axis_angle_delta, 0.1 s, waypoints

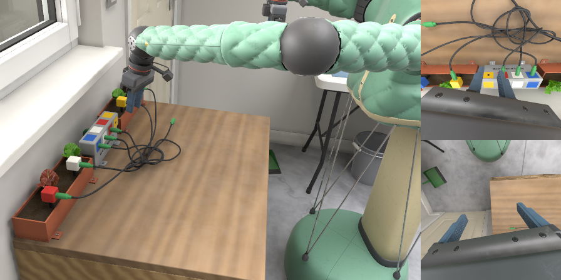R 482 -79 303, 0 0 -100, 0 100 0, 110. L 925 183 146, 16 -7 -98, 43 90 0, 30. Camera 777 1308 710, -7 -86 -51, -100 4 8

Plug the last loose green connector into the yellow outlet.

right position: 0.1 0.0 -0.1
left position: -3.1 -3.9 0.0; rotation: 0.00 0.03 -1.00 18.5
